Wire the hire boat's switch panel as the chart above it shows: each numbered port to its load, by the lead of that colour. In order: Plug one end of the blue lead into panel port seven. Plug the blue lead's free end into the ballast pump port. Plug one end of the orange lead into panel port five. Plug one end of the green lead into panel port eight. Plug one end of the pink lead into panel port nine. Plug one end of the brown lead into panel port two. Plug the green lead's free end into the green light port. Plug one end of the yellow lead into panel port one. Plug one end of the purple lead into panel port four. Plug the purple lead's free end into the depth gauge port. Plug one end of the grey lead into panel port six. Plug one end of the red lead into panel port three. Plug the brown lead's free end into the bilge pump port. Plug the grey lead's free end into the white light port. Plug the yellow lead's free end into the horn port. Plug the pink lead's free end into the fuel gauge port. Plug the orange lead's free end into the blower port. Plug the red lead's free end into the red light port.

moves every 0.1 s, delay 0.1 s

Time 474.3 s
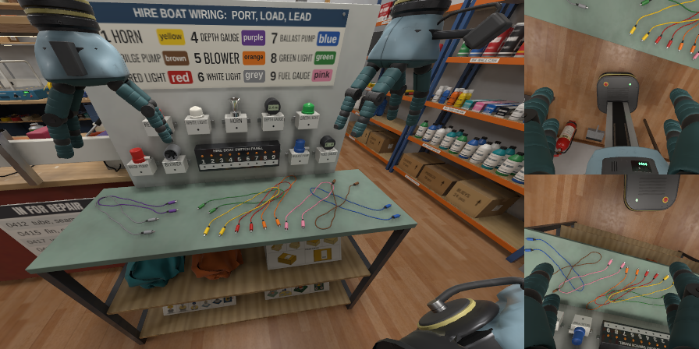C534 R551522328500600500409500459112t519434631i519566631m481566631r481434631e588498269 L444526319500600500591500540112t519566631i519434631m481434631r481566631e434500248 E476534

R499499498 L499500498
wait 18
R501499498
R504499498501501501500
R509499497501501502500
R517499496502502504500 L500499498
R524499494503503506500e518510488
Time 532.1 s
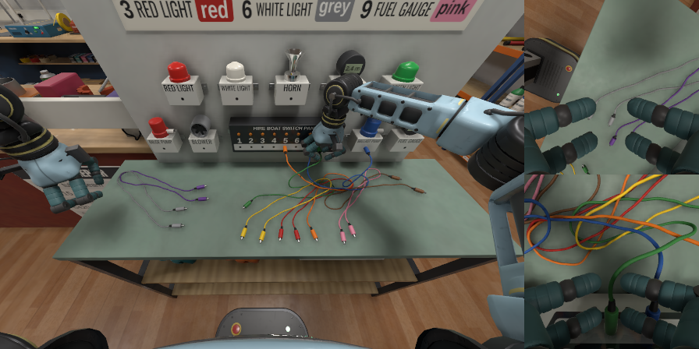C548 R549598360500600503400500496019t519482608i519517608m481517608r481482609e593539296 L405581309500600500452500588025t519520609i519479609m481479609r481521609e374549243 E500548

R501490494499498499500i500501500m500507502
R502483483499492499500r500501500
R505478469499484500500m500500501
R509477452498471500500m500497500
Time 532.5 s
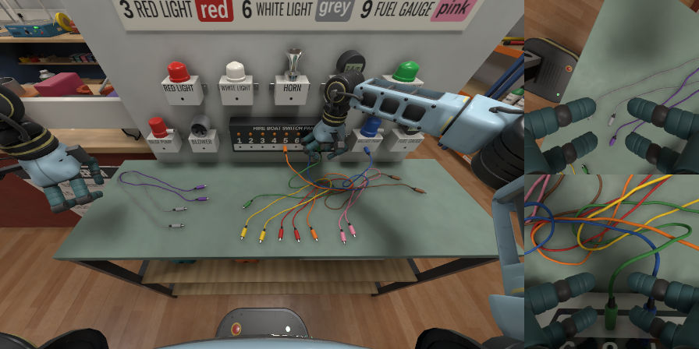C548 R549596358500600502400500494026t519479609i519521609m481524610r481479609e594538295 L405581309500600500452500588025t519520609i519479609m481479609r481521609e374549243 E500548

R512479441497459500500m500496499
R514487441497449499500
R515495448497443499500e529502473
R515503459497438499500m500499500e523504477
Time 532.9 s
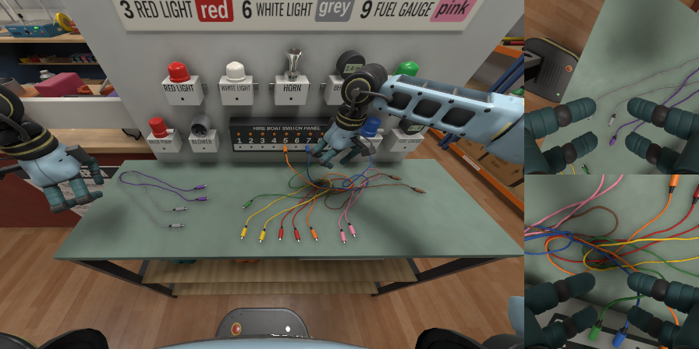C548 R552589342500600501411500454026t519479609i519521609m481522609r481479609e606536286 L405581309500600500452500588025t519520609i519479609m481479609r481521609e374549243 E500548

R515509468498435500500
R514512473498434500500
R512513474498434500500
R510513475499434500500
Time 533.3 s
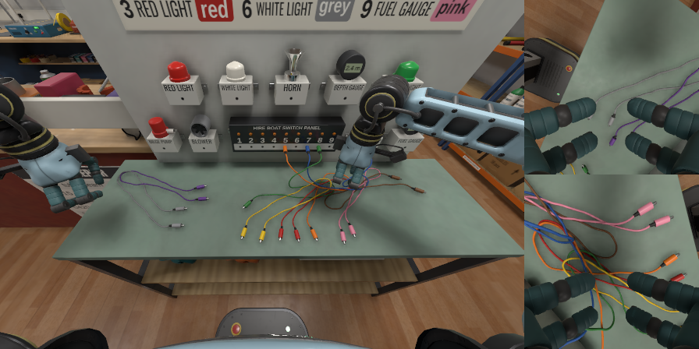C548 R557591330500600500466500406026t519479609i519521609m481521609r481479609e614538278 L405581309500600500452500588025t519520609i519479609m481479609r481521609e374548244 E500548

R508513475499434501500
R506513475499433501500e512508484
R504513474499434501500e510506485
R502513473499434500500e510505485
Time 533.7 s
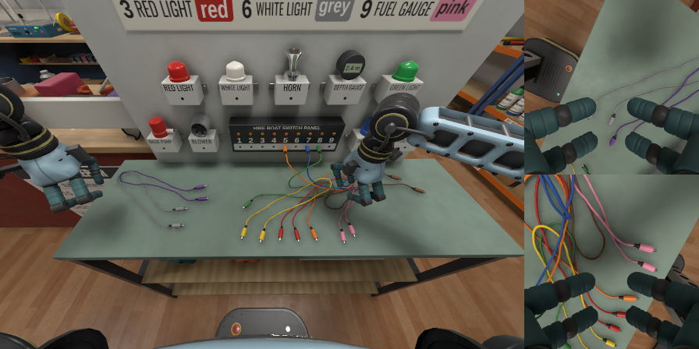C548 R560595321500600500542499409026t519479609i519521609m481521609r481479609e618542273 L405581309500600500452500588025t519520609i519479609m481479609r481521609e374548244 E500548

R501514472499435500500e509508486
R500521474499442500500e509510487
R500532477499453501500e506512490
R500546485500469501500e502513496
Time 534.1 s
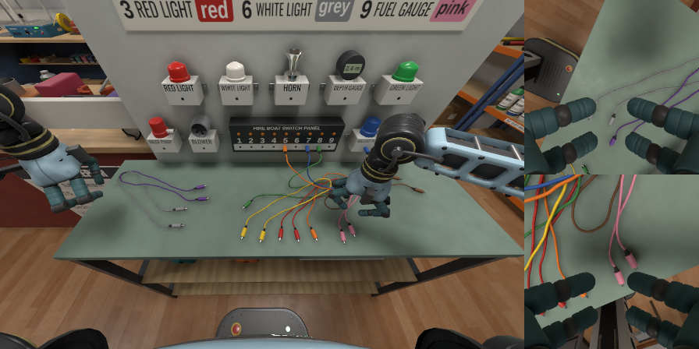C548 R560600313501600499590499456026t519479609i519521609m481521609r481479609e621545268 L405581309500600500452500588025t519520609i519479609m481479609r481521609e374548244 E500548

R500555491500484501500
R500549496
R501536498
R501519498
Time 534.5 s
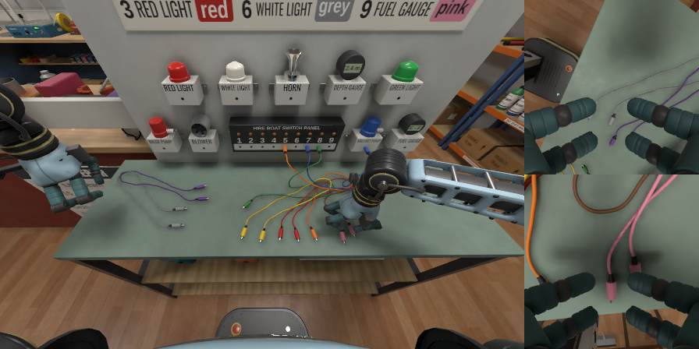C548 R560617309501600499600499490026t519479609i519521609m481521609r481479609e622549267 L405581310500600500452500588025t519520609i519479609m481479609r481521609e374548244 E500548

R501508498
R500501499501500500500
hold
hold
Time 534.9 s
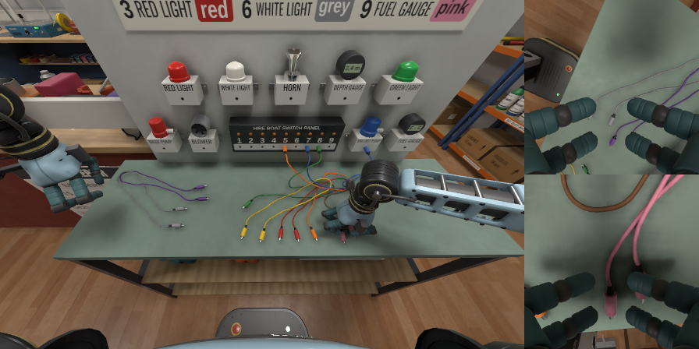C548 R560622308500600499600499490026t519479609i519521609m481521609r481479609e622551268 L405581309500600500452500588025t519520609i519479609m481479609r481521609e374548244 E500548

hold
hold
R501505500t500505500i500495500m500495500r500505500
R500510500500499500500
R500515501t500505500i500495500m500495500r500505500
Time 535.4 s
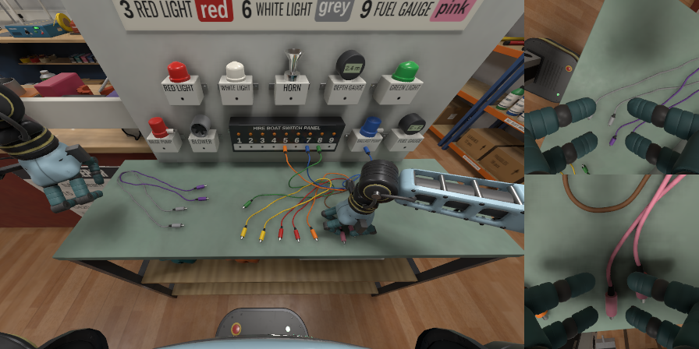C548 R560623309501600499600499491024t519480609i519520609m481520609r481480609e622551268 L405581310500600500452500588025t519520609i519479609m481479609r481521609e374548244 E500548

R500515501501499501500t500505500i500495500m500495500r500505500
R500511501t500505500i500495500m500495500r500505500
Rt500505500i500495500m500495500r500505500
R501504499t500504501i500496501m500500501r500502501
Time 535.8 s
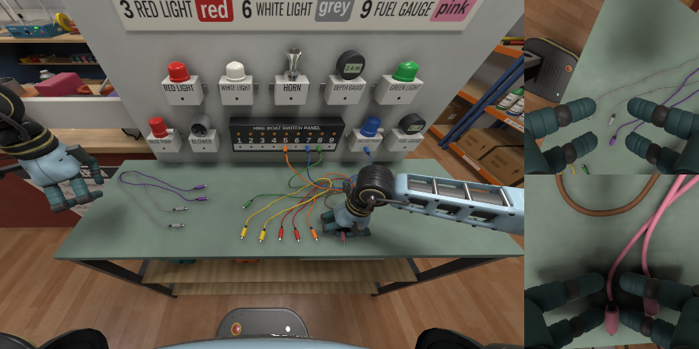C548 R560627309500600500600500492010t519487608i519514608m481514609r481486609e622552269 L405581310500600500452500588025t519520609i519479609m481479609r481521609e374548244 E500548

Rt500504501i500496501r500499501
Rt500504501i500496501
Rt500504501i500496501
Rt500505501i500496501m500501501
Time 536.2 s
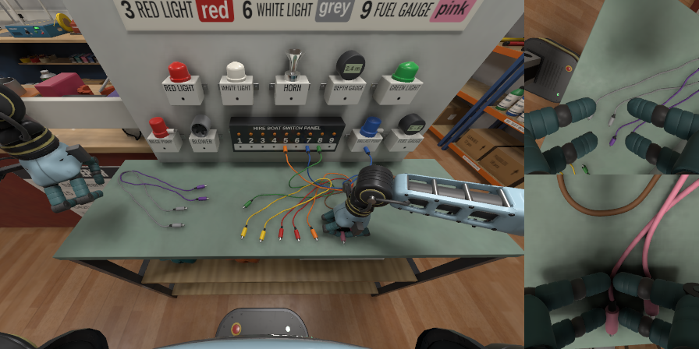C548 R560627310500600500600500492001t519492609i519509608m481513608r481488608e622552269 L405581310500600500452500588025t519520609i519479609m481479609r481521609e374548244 E500548

Rt500505500i500495500
Rt500501499i500498499m500498499r500502499
Rt500504496i500492494m500492495r500508495
Rt500507494i500488491m500488492r500512492
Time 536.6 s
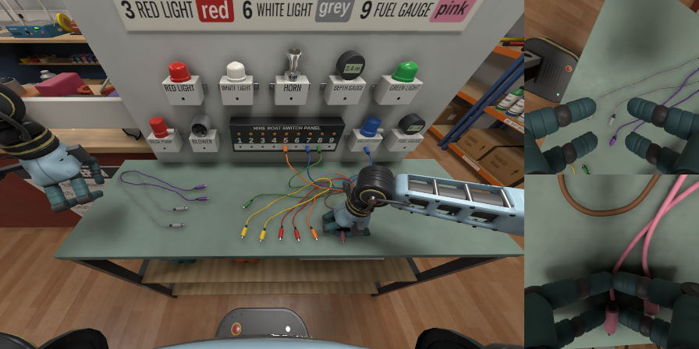C548 R560627310500600501600500492000t519495610i519508610m481514609r481487609e622552269 L405581310500600500452500588025t519520609i519479609m481479609r481521609e374548244 E500548

R501501499t500508494i500487491m500487492r500512492
R501493499
R501480499
R501459499
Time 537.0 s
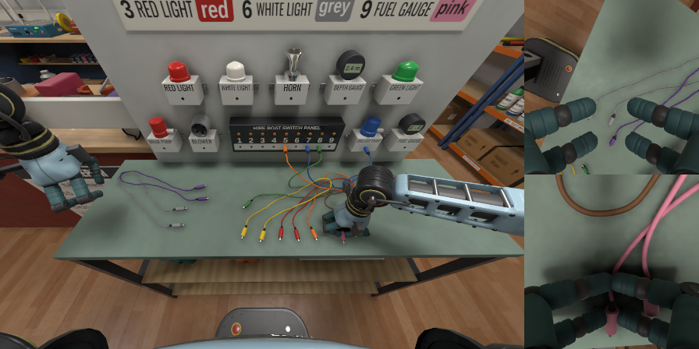C548 R560627310500600500600500492000t519494608i519507608m481511608r481489608e622552269 L405581310500600500452500588025t519520609i519479609m481479609r481521609e374548244 E500548

R501442499500502500500
R501438503499510500500
R503444509499522500500e497481502
R506460518499539500500
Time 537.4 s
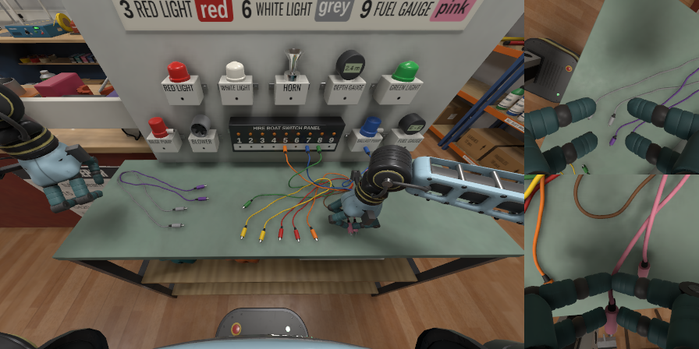C548 R560613309500600501600501490000t519494609i519506609m481511608r481489608e623549266 L405581309500600500452500588025t519520609i519479609m481479609r481521609e374548244 E500548

R508475523499553500500
R508485525499563500500
R507490525499566500500
R505491524499567500500
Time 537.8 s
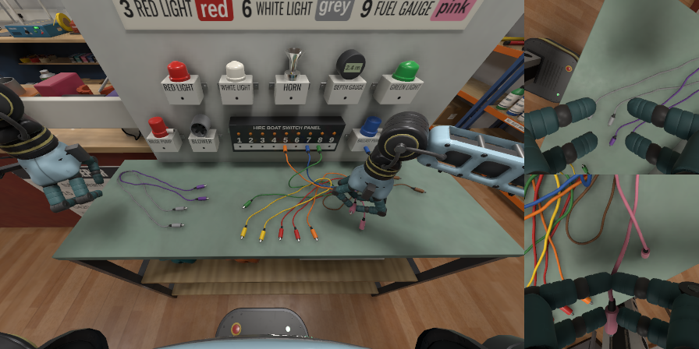C548 R562599317499600499579500439000t519494609i519506609m481511608r481489608e621544268 L405581310500600500452500588025t519520609i519479609m481479609r481521609e374548244 E500548

R504492523500567500500r500512492e493492511
R502491523500568500500
R500491522500568500500
R497491522501567500500i500488490
